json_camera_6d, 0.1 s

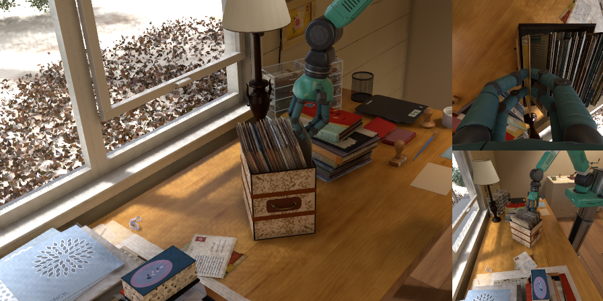R 196 -47 1317, -10 88 46, -99 -4 -14, 0, tips 18 -4 145, 18 7 146, -18 7 146, -18 -5 146. Camera 851, -7 -87 -48
{"arm": {"position": [0.196, -0.047, 1.317], "rotation": [0.104, 0.467, -0.878, -0.989, -0.044, -0.140], "gripper": 0.000, "thumb": [0.018, -0.004, 0.145], "index": [0.018, 0.007, 0.146], "middle": [-0.018, 0.007, 0.146], "ring": [-0.018, -0.005, 0.146]}}

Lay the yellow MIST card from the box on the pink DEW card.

{"arm": {"position": [0.195, -0.051, 1.315], "rotation": [0.104, 0.467, -0.878, -0.989, -0.045, -0.142], "gripper": 0.000, "thumb": [0.018, 0.016, 0.133], "index": [0.018, -0.024, 0.125], "middle": [-0.018, -0.025, 0.125], "ring": [-0.018, 0.027, 0.125]}}
